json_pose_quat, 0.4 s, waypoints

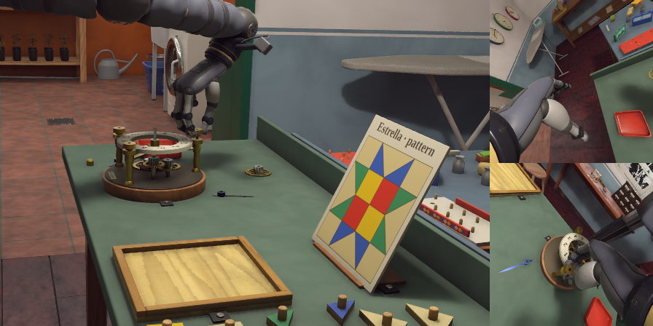R 542 -329 913, 1 1 -100, -100 -7 -1, 15, tips 15 32 125, 24 62 125, 6 61 125, -10 43 56, -22 42 51. L 630 -24 1110, 0 0 -100, -100 0 0, 96, tips 15 12 123, 21 -106 124, 4 -106 125, -13 -107 122, -28 -104 102. Base. Camera -137 -1465 1230, 55 79 -28, 83 -56 5
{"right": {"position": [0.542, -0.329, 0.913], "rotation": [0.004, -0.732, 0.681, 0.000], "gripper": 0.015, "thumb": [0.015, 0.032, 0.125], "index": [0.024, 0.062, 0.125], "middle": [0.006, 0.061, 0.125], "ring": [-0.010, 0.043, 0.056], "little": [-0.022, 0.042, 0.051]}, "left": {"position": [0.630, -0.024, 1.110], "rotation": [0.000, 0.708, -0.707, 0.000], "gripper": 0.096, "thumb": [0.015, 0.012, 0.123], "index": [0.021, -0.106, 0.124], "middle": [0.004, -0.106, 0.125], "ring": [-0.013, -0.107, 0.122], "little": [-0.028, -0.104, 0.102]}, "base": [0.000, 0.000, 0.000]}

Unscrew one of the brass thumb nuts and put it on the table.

{"right": {"position": [0.541, -0.331, 0.911], "rotation": [0.000, -0.751, 0.660, 0.001], "gripper": 0.001, "thumb": [0.016, 0.047, 0.120], "index": [0.023, 0.056, 0.123], "middle": [0.006, 0.055, 0.122], "ring": [-0.011, 0.043, 0.056], "little": [-0.021, 0.041, 0.051]}, "left": {"position": [0.630, -0.025, 1.109]}}
